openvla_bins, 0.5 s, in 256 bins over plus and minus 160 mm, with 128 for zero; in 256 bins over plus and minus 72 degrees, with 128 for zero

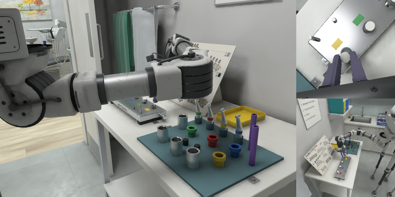R 33 -5 937, -36 87 34, 11 -32 94, 19. Base. Camera 370, -5 -95 -32

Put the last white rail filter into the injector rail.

123 134 131 128 128 128 32 128 128 128
